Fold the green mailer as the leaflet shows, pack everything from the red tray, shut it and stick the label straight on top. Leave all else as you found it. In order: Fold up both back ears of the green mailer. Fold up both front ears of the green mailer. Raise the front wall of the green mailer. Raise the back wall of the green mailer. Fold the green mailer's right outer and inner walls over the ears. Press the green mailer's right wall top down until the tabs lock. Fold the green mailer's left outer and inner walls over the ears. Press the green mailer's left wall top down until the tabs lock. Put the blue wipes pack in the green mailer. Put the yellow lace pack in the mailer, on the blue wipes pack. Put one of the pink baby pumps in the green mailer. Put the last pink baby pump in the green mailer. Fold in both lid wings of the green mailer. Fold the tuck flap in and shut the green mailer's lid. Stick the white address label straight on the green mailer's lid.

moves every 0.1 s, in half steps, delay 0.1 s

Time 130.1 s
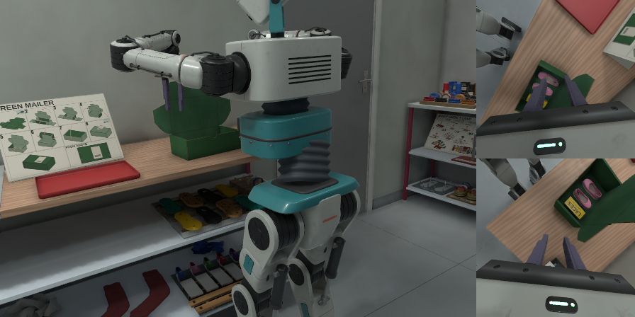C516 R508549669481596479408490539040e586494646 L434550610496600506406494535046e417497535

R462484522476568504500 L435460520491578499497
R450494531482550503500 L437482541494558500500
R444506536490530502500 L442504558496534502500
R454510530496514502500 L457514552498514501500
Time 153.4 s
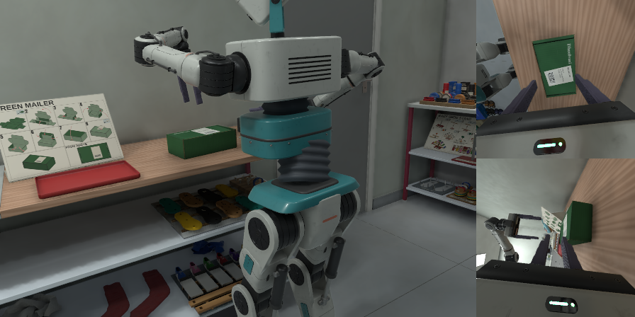C516 R510566646401504490504600501030e634520630 L451548631511599508442500581100e430495553

hold
hold
hold
hold
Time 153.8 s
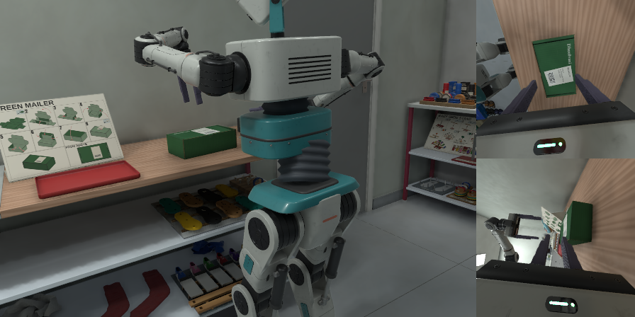C516 R510566646401504490504600501030e634520630 L452548631511599508442500581100e430495553

hold
hold
hold
hold
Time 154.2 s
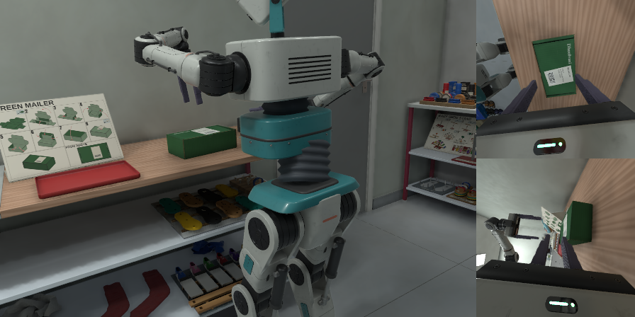C516 R510566646401504490504600501030e634520630 L452548631511599508442500581100e430495553

done
